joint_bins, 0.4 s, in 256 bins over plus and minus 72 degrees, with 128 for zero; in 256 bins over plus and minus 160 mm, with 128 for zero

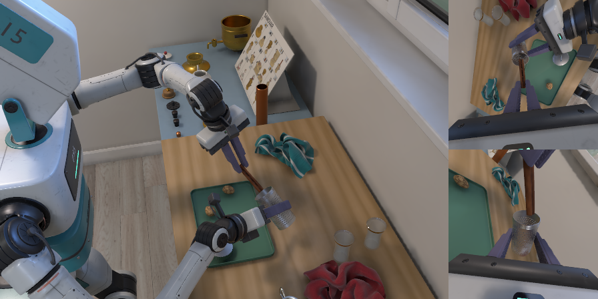R joints 37 29 -45 101 -150 40 -32, 633 -38 108, 75 54 -38, 61 -37 70, 57. L joints 97 13 -79 82 -103 101 4, 549 40 216, 30 6 -95, -84 -45 -30, 13. Torso joints 325. Base. Camera 386 -878 1053, 10 76 -64, 98 -17 -4

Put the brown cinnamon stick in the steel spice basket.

128 128 128 128 128 128 128 97 126 124 126 123 125 124 127 19 128 128 128 128
